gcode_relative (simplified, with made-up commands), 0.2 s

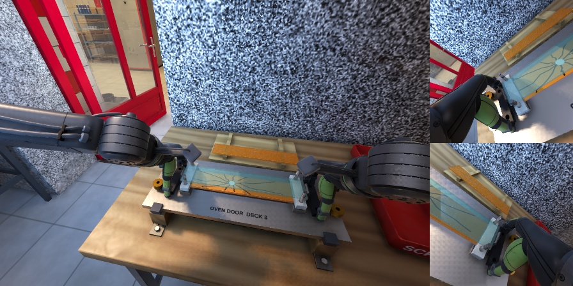R 408 -173 76, 0 0 -100, 100 0 0, 88, tips 14 -5 124, 24 98 125, 6 98 125, -10 43 56, -22 42 51. L 405 181 76, 0 0 -100, -100 0 0, 88, tips 14 5 124, 24 -98 126, 6 -98 125, -11 -43 56, -22 -42 51. Base. Camera 107 16 431, 79 15 -59, 18 -98 0

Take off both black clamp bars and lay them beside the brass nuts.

T1 G91 G1 X-0.4 Y0.0 Z0.2 A0.0 B0.0 C0.0 S92.9
T1 M100 (thumb) 0.2 -5.2 -0.4
T1 M100 (index) -0.3 5.2 -0.1
T1 M100 (middle) 0.0 5.2 0.0
T2 G91 G1 X-0.4 Y-0.1 Z0.7 A0.0 B0.0 C0.0 S93.4
T2 M100 (thumb) 0.3 5.0 -0.4
T2 M100 (index) 0.1 -5.3 -0.1
T2 M100 (middle) 0.0 -5.1 0.7
